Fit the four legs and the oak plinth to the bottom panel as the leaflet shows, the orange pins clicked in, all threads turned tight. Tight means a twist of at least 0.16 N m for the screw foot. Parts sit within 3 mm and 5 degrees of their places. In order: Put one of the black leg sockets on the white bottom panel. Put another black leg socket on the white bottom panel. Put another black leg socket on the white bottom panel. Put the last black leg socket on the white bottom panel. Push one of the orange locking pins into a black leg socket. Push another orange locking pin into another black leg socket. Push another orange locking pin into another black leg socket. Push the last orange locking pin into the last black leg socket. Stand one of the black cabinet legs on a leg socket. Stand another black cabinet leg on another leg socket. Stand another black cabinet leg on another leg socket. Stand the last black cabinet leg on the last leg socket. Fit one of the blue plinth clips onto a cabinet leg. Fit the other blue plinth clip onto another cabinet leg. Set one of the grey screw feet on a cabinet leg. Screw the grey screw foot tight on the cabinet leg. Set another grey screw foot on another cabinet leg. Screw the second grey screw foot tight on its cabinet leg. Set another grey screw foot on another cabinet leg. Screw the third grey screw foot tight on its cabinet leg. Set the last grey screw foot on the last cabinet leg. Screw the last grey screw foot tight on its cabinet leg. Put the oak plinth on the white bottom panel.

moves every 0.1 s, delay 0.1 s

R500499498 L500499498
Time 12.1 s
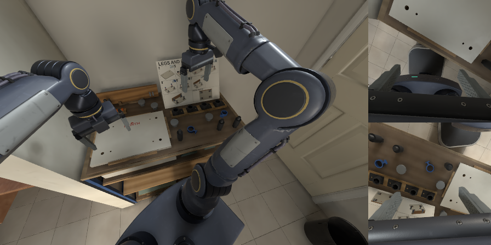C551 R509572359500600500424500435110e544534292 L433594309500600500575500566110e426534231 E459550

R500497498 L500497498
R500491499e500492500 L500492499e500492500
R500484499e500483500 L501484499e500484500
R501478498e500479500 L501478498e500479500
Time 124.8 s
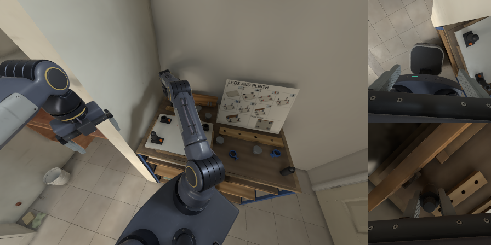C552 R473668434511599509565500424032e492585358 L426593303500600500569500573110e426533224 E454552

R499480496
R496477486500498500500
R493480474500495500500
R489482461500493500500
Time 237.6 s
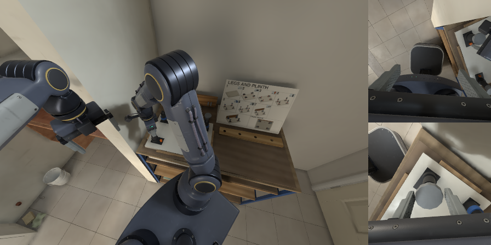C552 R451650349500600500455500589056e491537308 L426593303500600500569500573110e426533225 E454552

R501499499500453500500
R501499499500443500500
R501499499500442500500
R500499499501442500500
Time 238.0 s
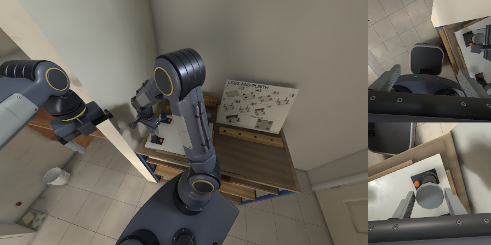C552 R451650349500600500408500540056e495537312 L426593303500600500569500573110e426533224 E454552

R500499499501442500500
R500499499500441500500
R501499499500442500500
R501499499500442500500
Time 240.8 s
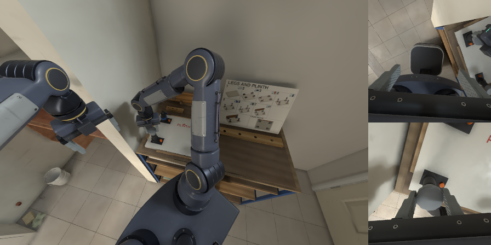C552 R451650349500600500598500520048e511544330 L426593303500600500569500573110e426533224 E454552

R501500499500549500500
R500500498500557500500
R500500499501558500500
R500500499501559500500
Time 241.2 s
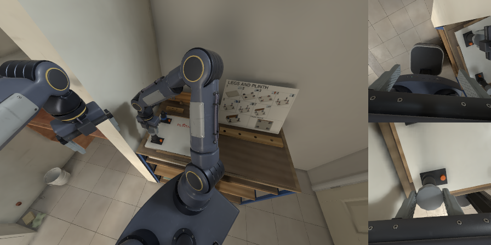C552 R452650349501600500588499452048e509543328 L426593303500600500569500573110e426533224 E454552

R500500499501558501500
R500500500501558501500
R500500500501559501500
R500500500501559500500
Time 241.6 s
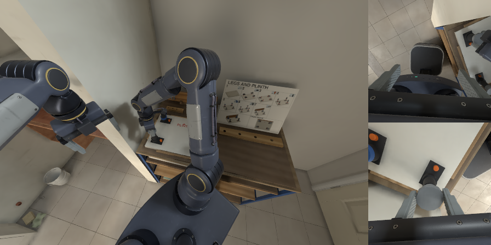C552 R452650349500600499519499402048e506541325 L426593303500600500569500573110e426533225 E454552

R500500501501559500500
R500500501501558500500
R500501501501558500500
R501501500501559499500
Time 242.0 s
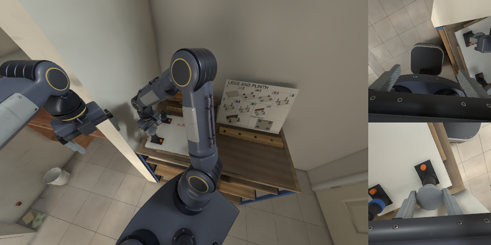C552 R451650349500600499435499424048e503540321 L426593303500600500569500573110e426533225 E454552

R502501500501559499500
R502501500501558499500
R502501500500559499500e485498486
R502501499500559499500
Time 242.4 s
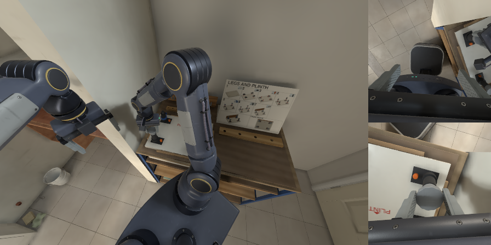C552 R451650349500600500400500502048e499538316 L426593303500600500569500573110e426533225 E454552

R502501499500559499500
R502501499500559500500
R501501499500554500510
R501501499500535499509
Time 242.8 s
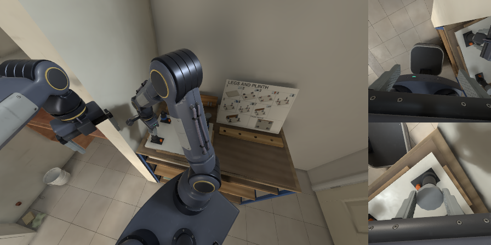C552 R451650349499600500438500579048e493537310 L426593303500600500569500573110e426533225 E454552

hold
R501501499501502500500
R501500499501496500500
R501499499500475500500
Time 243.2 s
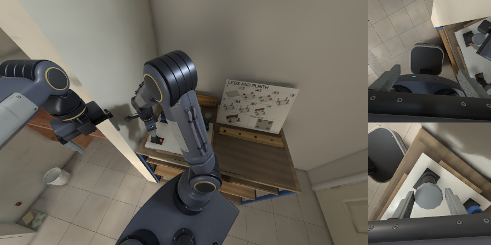C552 R451650349500600500455500589057e490537308 L426593303500600500569500573110e426533224 E454552

R501498499500453500500
R501498499500443500500
R501499499500442500500
R500499499500442500500
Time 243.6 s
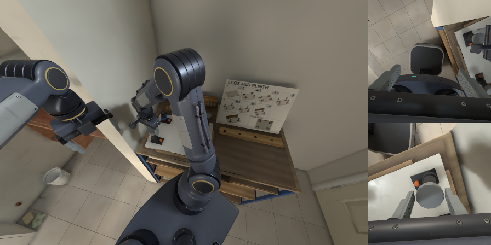C552 R452650349500600500408500540057e495537312 L426593303500600500569500573110e426533224 E454552

R500499499500442500500
R500500499500442500500
R500500499500442500500
R501499499500442500500
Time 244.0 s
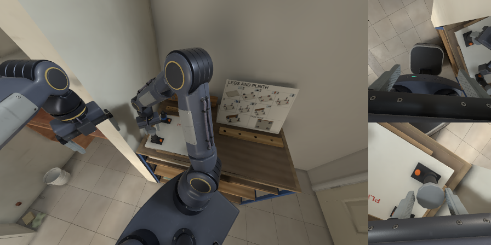C552 R451650349500600500412500453057e500538317 L426593303500600500569500573110e426533224 E454552

R501499499500442500500
R501499498500441500500
R500499499501441500500
R500499499501441500500
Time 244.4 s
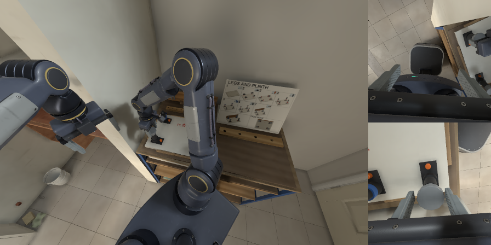C552 R452650349500600500480500402057e504540322 L426593303500600500569500573110e426533224 E454552

R500499499500442500500
R500499499500442500500
R501500499500440500500
R501500499500441500500
